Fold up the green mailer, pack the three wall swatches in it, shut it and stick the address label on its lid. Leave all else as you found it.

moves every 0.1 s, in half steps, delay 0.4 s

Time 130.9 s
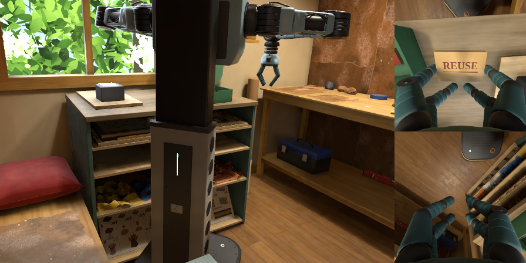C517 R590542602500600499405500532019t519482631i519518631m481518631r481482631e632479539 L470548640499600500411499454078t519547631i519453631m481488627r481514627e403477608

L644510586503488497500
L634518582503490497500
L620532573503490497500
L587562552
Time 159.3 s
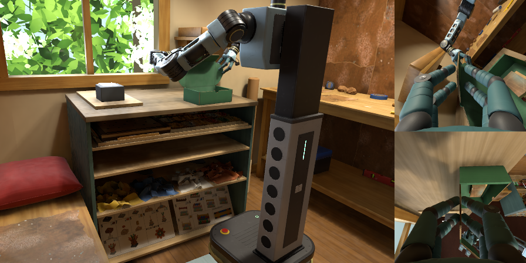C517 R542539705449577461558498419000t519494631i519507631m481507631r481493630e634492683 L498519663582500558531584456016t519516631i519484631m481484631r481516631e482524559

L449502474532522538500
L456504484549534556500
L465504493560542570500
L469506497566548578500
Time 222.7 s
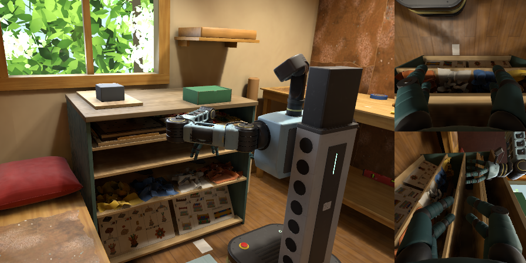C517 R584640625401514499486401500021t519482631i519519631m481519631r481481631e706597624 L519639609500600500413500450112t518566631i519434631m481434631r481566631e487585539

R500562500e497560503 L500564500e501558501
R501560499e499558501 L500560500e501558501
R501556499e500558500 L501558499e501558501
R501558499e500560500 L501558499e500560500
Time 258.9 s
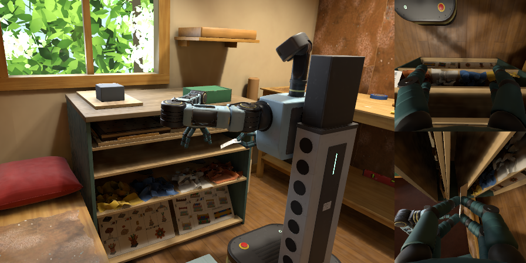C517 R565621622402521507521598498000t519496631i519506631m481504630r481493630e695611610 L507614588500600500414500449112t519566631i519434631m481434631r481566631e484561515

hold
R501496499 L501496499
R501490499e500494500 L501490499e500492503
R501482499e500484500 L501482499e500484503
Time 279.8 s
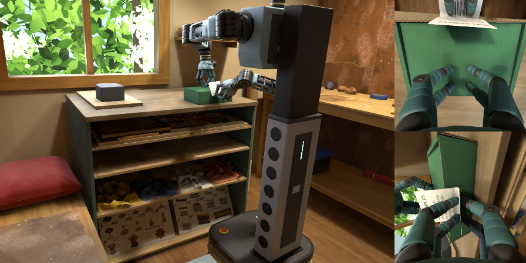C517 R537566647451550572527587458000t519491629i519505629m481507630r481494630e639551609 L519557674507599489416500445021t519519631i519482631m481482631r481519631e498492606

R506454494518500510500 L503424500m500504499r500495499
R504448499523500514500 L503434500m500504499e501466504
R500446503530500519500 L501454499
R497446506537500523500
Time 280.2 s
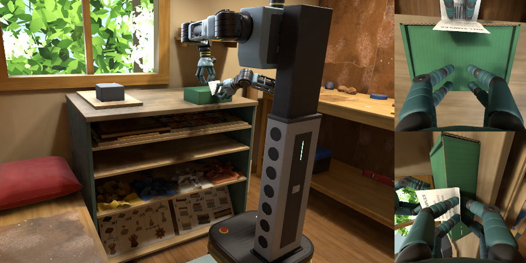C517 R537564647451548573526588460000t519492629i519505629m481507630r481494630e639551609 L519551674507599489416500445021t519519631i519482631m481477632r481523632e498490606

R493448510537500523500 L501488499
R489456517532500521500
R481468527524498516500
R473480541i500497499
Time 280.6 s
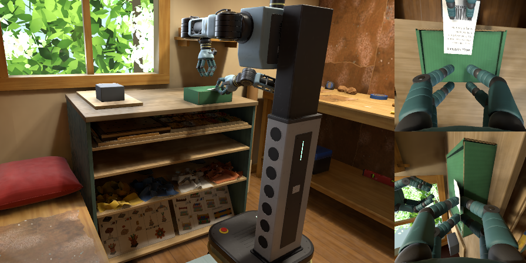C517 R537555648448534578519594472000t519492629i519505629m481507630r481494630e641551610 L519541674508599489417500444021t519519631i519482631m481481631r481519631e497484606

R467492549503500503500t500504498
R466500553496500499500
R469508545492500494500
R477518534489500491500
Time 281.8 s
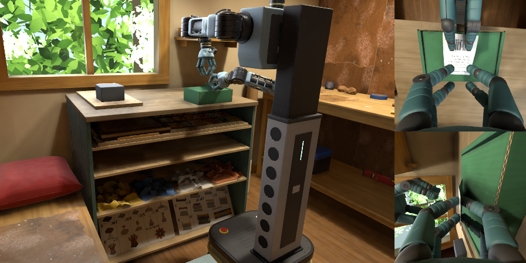C517 R528553661447531579517595474000t519492629i519505630m481507630r481494630e633552617 L520540675508599489417500444021t519519631i519482631m481482631r481519631e497483606

R500504497483498489500 L507536490
L507534490
R501500499496500499500 L506524492
L503514494
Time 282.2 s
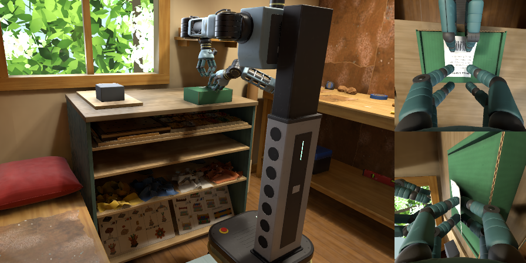C517 R528555661453552571529586457000t519492629i519505630m481507630r481494630e627552616 L520542674508599488417500444021t519519631i519482631m481482631r481519631e497484606

hold
hold
hold
hold
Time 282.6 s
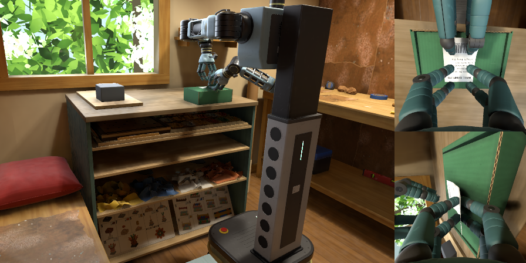C517 R528556661454557568533582453000t519492629i519505630m481507630r481494630e624552614 L521548673508599489417500444021t519519631i519482631m481482631r481519631e496487606

hold
hold
R503498497
hold
hold
L501498499
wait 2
L501504499
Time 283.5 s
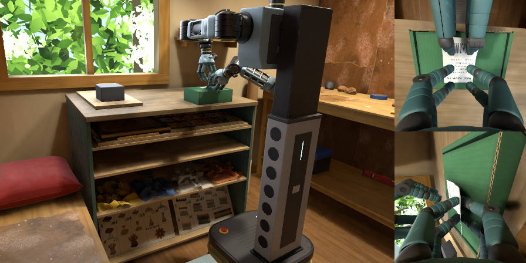C517 R528556661454558568532582452000t519492629i519505630m481507630r481494630e624552614 L521548673508599489417500444021t519519631i519482631m481482631r481519631e496487605

R500498500499500501500 L499512499
R497498500496502501500 L499524499
R494498500 L497532500
R494498500494502503500 L499534499
R494498500494500503500 L499534499500498500500
R496498499494500503500 L500530497
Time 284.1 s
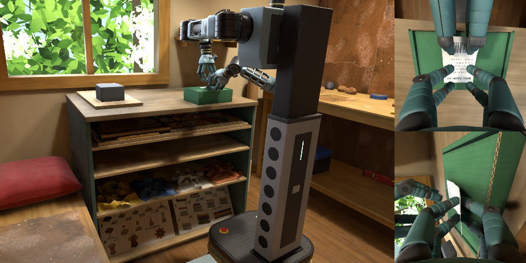C517 R528556661454558567532582452000t519492629i519505630m481507630r481494630e624552614 L520549673508599489417500444021t519519631i519482631m481482631r481519631e496488606

L501526499
R499500499497500500500 L501520499500500500500
L501514499
L500512497
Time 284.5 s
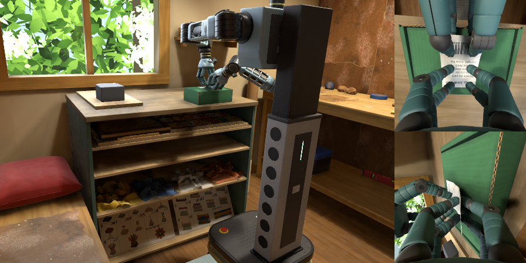C517 R527556661454559566531581449000t519492629i519505630m481507630r481494630e623552614 L520555673508599488417500444021t519519631i519482631m481482631r481519631e497490606

hold
Ri500495497 Lt500499499
hold
hold
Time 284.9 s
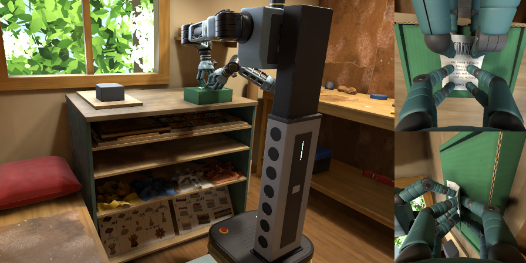C517 R527556661454560565531580448000t519492629i519506630m481507630r481494630e622551614 L520557673508599489417500444021t519519631i519482631m481482631r481518631e498492606

Rt500502499i500496499m500496499r500507497 Lr500499500
Rt500501500i500499500m500499500r500502499
R500498500t500499500i500501500m500501500r500499500 Lt500500501
Rt500497500i500503500m500503500r500497500 Lm500499501
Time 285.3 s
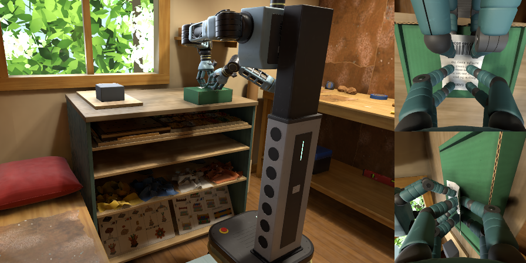C517 R527556661454560565531580448000t519493629i519506630m481507630r481494630e622551614 L520557673507599489417500444020t519518631i519482631m481482631r481519631e498492606

R500498500t500496500i500503500m500504500r500496500 Lr500499501
Rr500497500 Lt500501500
Rt500501500
Rt500501500 Lr500499501
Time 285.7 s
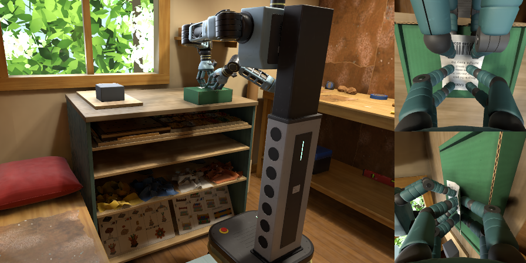C517 R527556661454560565531580448000t519492629i519507630m481507630r481493630e622551614 L520557673508599489417500444020t519518631i519482631m481482631r481519631e498492606

hold
Lr500499501
R500498500m500500499
hold
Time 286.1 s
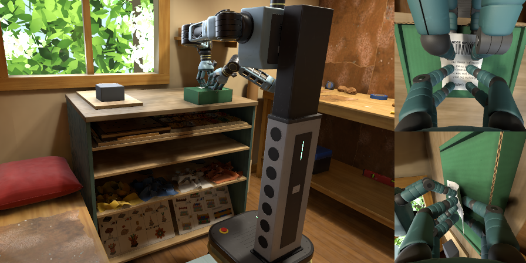C517 R527555661454560565531580448004t519490629i519510630m481511631r481490630e622551614 L520557673507599489417500444020t519518631i519482631m481482631r481518631e498492606

R500496500
hold
hold
hold
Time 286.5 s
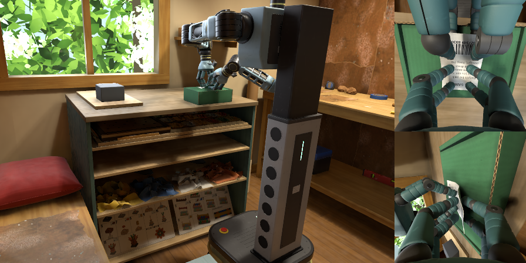C517 R527555661454560565531580448004t519490629i519510630m481511630r481490630e622551614 L520557673507599489417500444020t519518631i519482631m481482631r481518631e498492606

Rm500499500
R500498500m500498500
hold
hold
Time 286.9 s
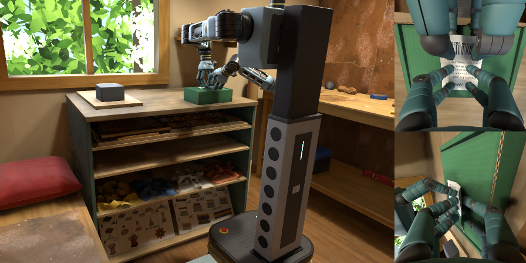C517 R527555661454560565531580448004t519490629i519510630m481512630r481490630e622551614 L520557673507599489417500444020t519518631i519482631m481482631r481518631e498492606

hold
R501498499t500495501i500507500m500506500r500493500
Rt500489502i500512501m500513500r500489501 Lt500499500
R501496499t500489502m500514500r500489501
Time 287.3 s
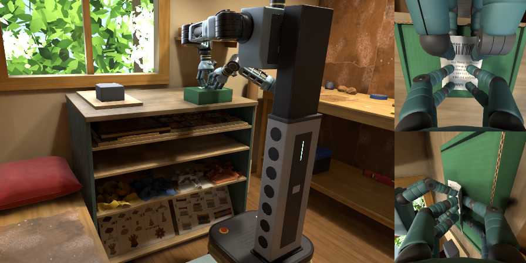C517 R527555661454560565531580448004t519490629i519510630m481511630r481490630e622551614 L520557673507599489417500444020t519518631i519482631m481482631r481518631e498492606

R501494499t500492501i500508500m500512499r500492501
R501492496i500504500m500509499
R501492493t500498500 Lt500501500
R503492494m500501500
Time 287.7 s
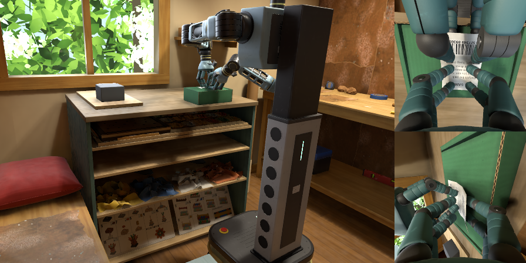C517 R527555661454560565531580448018t519483630i519517631m481518631r481483630e622551614 L520557673507599489417500444020t519518631i519482631m481482631r481518631e498492606

R503492497m500496501
Lr500499500
R501494499 Lr500500499
R501496499 Lr500500499
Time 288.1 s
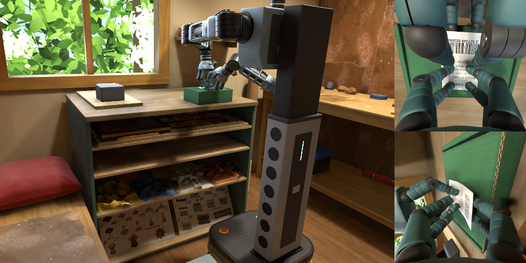C517 R527554661454560565531580448029t519478631i519522631m481528630r481478631e622551614 L520557673507599489417500444020t519518631i519482631m481482631r481518631e498492606

Rm500499500 Lm500500501r500499500
Lr500499501
hold
hold
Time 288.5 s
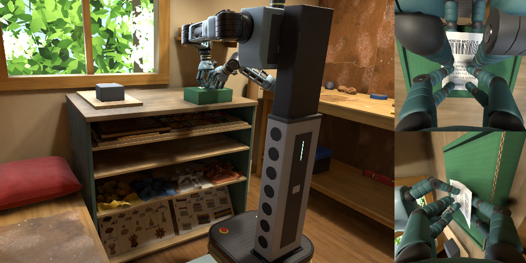C517 R527553660454560565531580448029t519477631i519522631m481524631r481478631e621551614 L520557673507599489417500444020t519518631i519482631m481482631r481518631e498492606

Lm500499501
hold
R499500501
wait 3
R501500499
R504500496
R507500490
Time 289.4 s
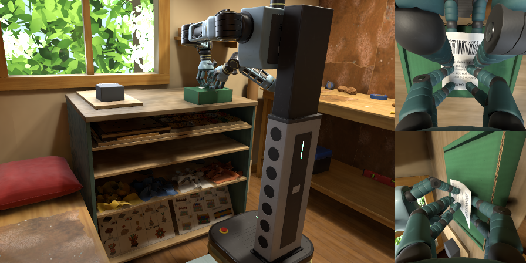C517 R527552660454560565531580448029t519477631i519522631m481524631r481478631e621551614 L520557673508599489417500444020t519518631i519482631m481482631r481518631e498492606

R511498486
R514498480
R517498478503500500500
R519498476504500499500
R520498475504500499500
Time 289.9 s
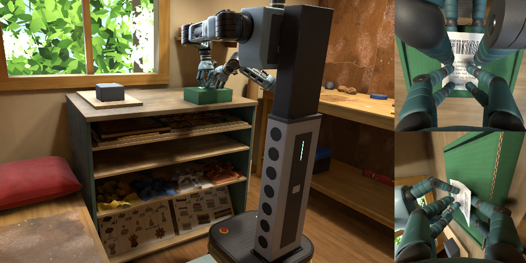C517 R528552660454560565531580448029t519477631i519522631m481524631r481478631e622551614 L520557673508599489417500444020t519518631i519482631m481482631r481518631e498492606

R519498479
R514500483503500497500 Lm500498500
hold
R504500496501500499500
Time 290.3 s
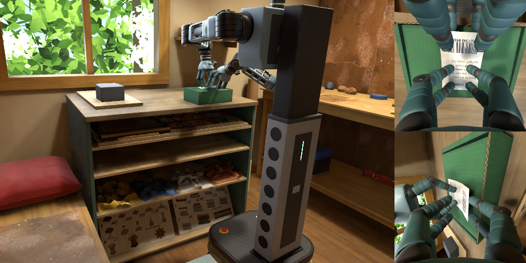C517 R531552656454559566531580449029t519477631i519522631m481524631r481478631e624552613 L520557673508599489417500444020t519518631i519482631m481482631r481518631e498492606

Lm500499501
hold
R500500500
hold
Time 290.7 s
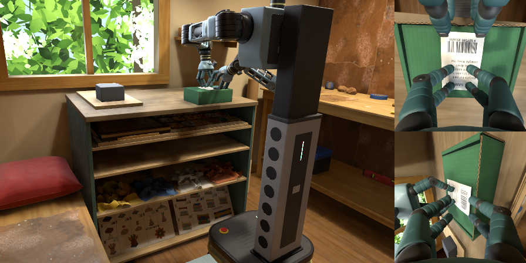C517 R533552654454559567532581450029t519477631i519522631m481524631r481478631e627552611 L520557673507599489417500444020t519518631i519482631m481482631r481518631e498492606

R504500496501500501500t500504500i500495500m500495500r500505500 L500510497500500500500
R510502487504500501500 L501512496506500503500r500500501
R520504475507500504500t500504500i500495500r500505500 L501512496511500509500
R529506461511500506500t500504500i500495500m500495500r500505500 L503514494518500513500e470490481
R533516456513500507500t500504500i500496500m500495500r500504500 L503514494520500514500
R530532459511500506500t500502500i500499500m500498500r500501500 L503512494517500511500
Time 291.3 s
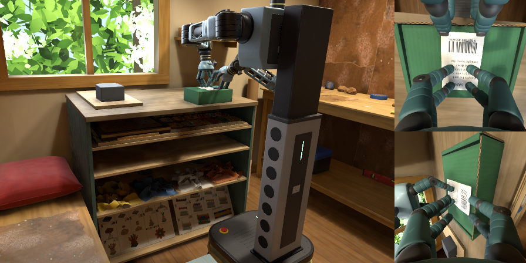C517 R533552653454559567532581451028t519478631i519522631m481523631r481478631e627552611 L520557673507599489417500444020t519518631i519482631m481482631r481518631e498492606

R524548471508500503500t500505498i500492497m500492497r500509497 L501512496
R517562478t500502500i500499500m500498500r500501500 L500510497504500501500m500499501r500501500
R510564487503500500500t500504499i500492498m500493498r500507498 L500508497
R501558496t500508497i500487495m500487495r500513495 L500504497
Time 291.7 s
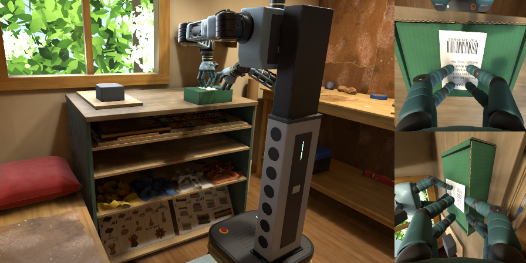C517 R537552648453554570530584455016t519483631i519516631m481517631r481484631e633552610 L520557673501600498417500444020t519518631i519482631m481482631r481518631e493490603

R494544508501500501500t500501500i500498500m500498500r500502500 L501496496
R487528518t500497502i500506502m500505502r500494502 L503486492
R484514524 L510480482
R486506523 L520480469
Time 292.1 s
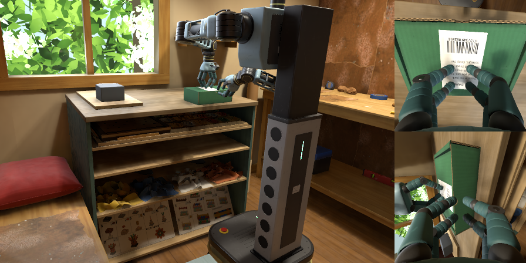C517 R540561644452551572528586458009t519487630i519512630m481512630r481488630e640551609 L520558673498600503417500444020t519518631i519482631m481482631r481518631e491489602

R490502515 L527488459m500501499
L529498455
L524508462
L517518475
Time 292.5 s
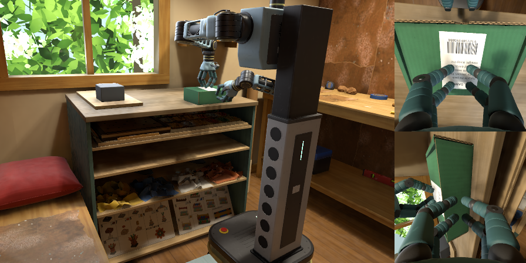C517 R538567647452550572528587459008t519487631i519511630m481511630r481488630e640552611 L521557672498600503417500444021t519518631i519482631m481481632r481518631e491489601

L510522485
L504522493
L501516496
hold
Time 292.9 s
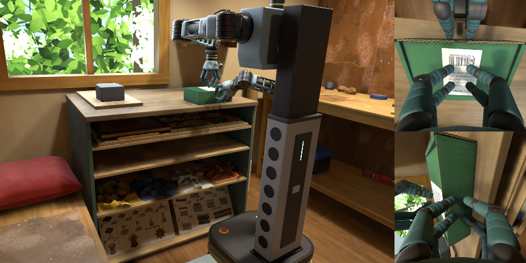C517 R537567649452550572528587459011t519486631i519514631m481513631r481486631e639552612 L525555666498600503417500444021t519518631i519482631m481482631r481518631e488488599

Lr500499500
hold
hold
hold
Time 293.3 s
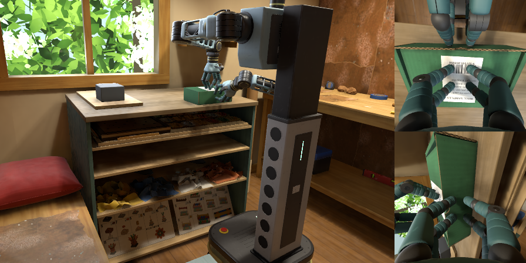C517 R537567649452550572528587459011t519486631i519514631m481513631r481486631e639552612 L526558664498600503417500444020t519518631i519482631m481482631r481519631e487489599

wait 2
L501504499
L500498500t500495500i500505500m500505500r500495500
L497490503
L493482507m500505500r500495500
L489480514t500495500i500505500m500505500r500495500
L486484520t500498499i500503499m500503499r500497499
L484492524t500495498i500508497m500508497r500492497e511492509
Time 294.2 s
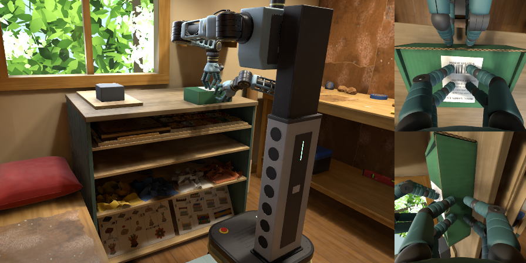C517 R537567649452550572528587459011t519486631i519514631m481513631r481486631e639552612 L526558664498600503417500444017t519516631i519483631m481484631r481517631e487490599

Re499498493 L481496527t500499499i500502499m500502499r500498499
L481500527t500497499i500506498m500506498r500494498
L484502524t500495499i500508497m500508497r500492497
L489508517t500494498i500510496m500509496r500491496
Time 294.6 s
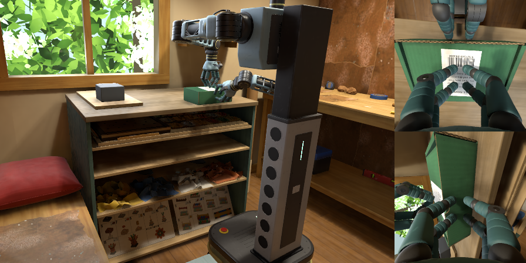C517 R537567649452550572528587459011t519486631i519514631m481513631r481486631e639552612 L524556667498600502417500444007t519511630i519488631m481489631r481512631e488489599

L494514511t500504502i500496502m500496502r500504502
L499518504t500501501i500500501m500501501r500499501
L500516500t500503501i500496502m500496502r500504502
L504510493t500501500r500502501
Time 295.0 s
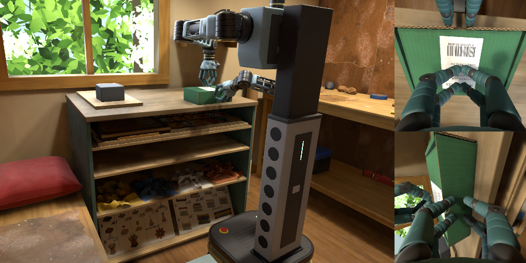C517 R537567649452550572528587459011t519486631i519514631m481513631r481486631e639551611 L521556671499600502417500444000t519507629i519494629m481494629r481507629e490488601

L507506487t500501501i500497501
L510506485
L509506486i500498501m500497501r500502501
Li500498501r500502501
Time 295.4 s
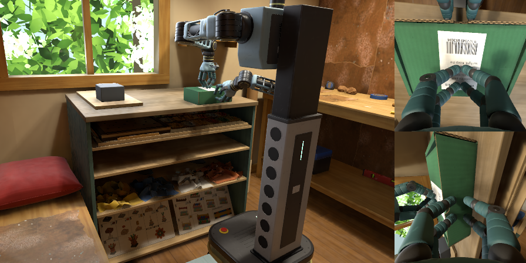C517 R537567649452550572528587459011t519486631i519514631m481513631r481486631e639552611 L520558672498600503417500444001t519509630i519492630m481492630r481508630e491490602

L506506492i500498501r500502501
Lt500502501m500498501r500503501
Li500497501
hold
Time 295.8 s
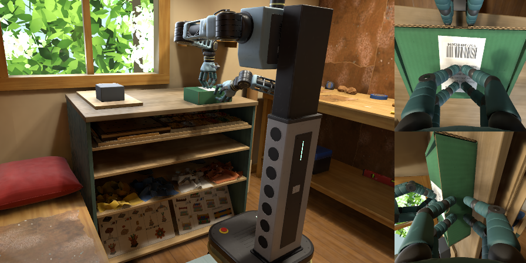C517 R537567649452550572528587459011t519486631i519514631m481513631r481486631e639551611 L521558671498600503417500444002t518509631i519491630m481491631r481509631e490490601

Lt501503501m500498501
L503506494r500503501
L506506489
L511508480i500497501
L519508470t500502501m500498501
L523508466i500498501r500502501e490496493
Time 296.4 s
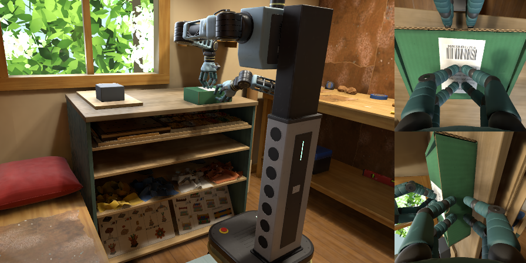C517 R537567649452550572528587459011t519486631i519514631m481513631r481486631e639552611 L522558670498600503417500444003t519509631i519490631m481490631r481510631e490490601

L523508463
L520504469r500501501
L514498477t500502501
L507492490t500514501i500487501m500486501r500513501
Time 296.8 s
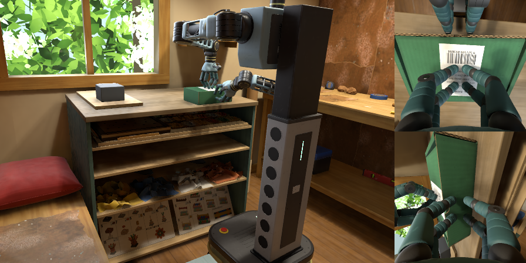C517 R537567649452550572528587459011t519486631i519514631m481513631r481486631e639552611 L523558668498600503417500444005t519510631i519489631m481490631r481511631e489490600

L499486501t500516500i500485500m500485500r500514500
L493482513t500512499i500490499m500491499r500511499
L487486518t500501499i500498499m500498499r500503499
L486492523r500499499
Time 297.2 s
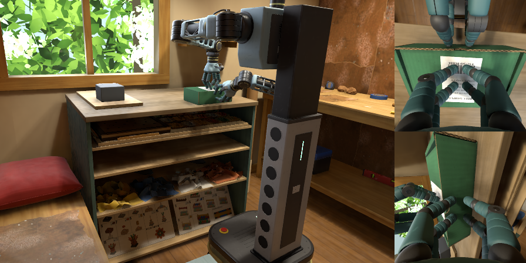C517 R537567649452550572528587459011t519486631i519514631m481513631r481486631e639552611 L526558663498600503417500444007t519511632i519488632m481489632r481512632e487489598

L483496525t500496500r500498500
L483498525t500498500m500501500r500498500
L483496525i500501500
L484498524
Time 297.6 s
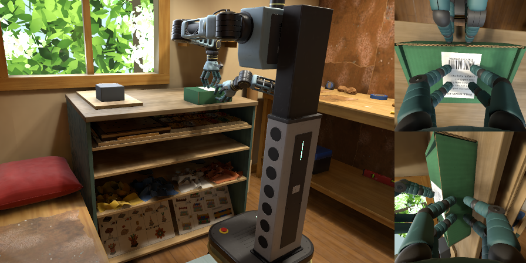C517 R537567649452550572528587459011t519486631i519514631m481513631r481486631e639552611 L525556665498600503417500444031t519524631i519477631m481478631r481523631e487488599

L487502521
L490510515
L494518508
L499518501501500501500
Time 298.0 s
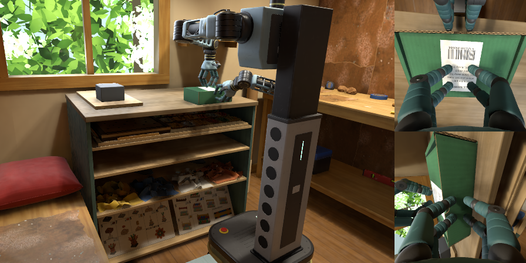C517 R537567649452550572528587459011t519486631i519514631m481513631r481486631e639552611 L522555670499600502417500444027t519521631i519479631m481478631r481521631e489488600

L506514492
L511508483
L517508472
L520508466
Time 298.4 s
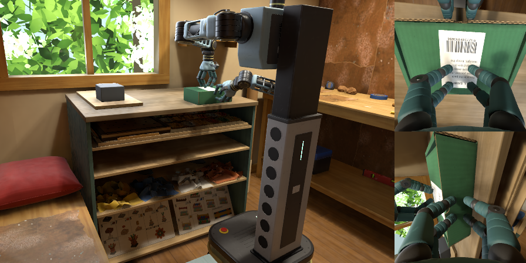C517 R537567649452550572528587459011t519486631i519514631m481513631r481486631e639552611 L520557672498600502417500444026t519521631i519479631m481479631r481521631e491489602

L524510462e485496487
L524510462
L524510462
L521510468
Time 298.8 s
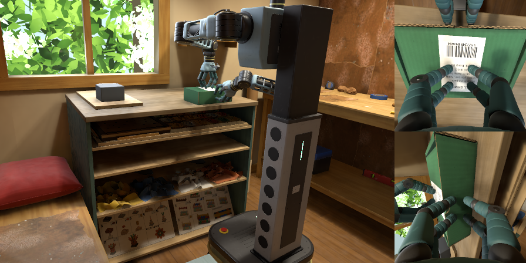C517 R537567649452550572528587459011t519486631i519514631m481513631r481486631e639551611 L521558670498600503417500444025t518521631i519479631m481479631r481521631e490490601

L516508476i500499501
L510506485t500501501
L506500492i500498501r500501500
L503490494t500502501
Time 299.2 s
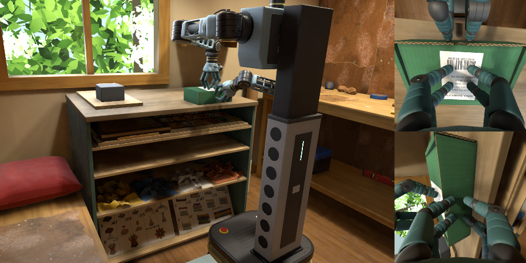C517 R537567649452550572528587459011t519486631i519514631m481513631r481486631e639551611 L525558665498600503417500444025t518520631i519480631m481479631r481521631e488489599

L501478496
L501470499
L503472497t500500499i500500499
L503480497
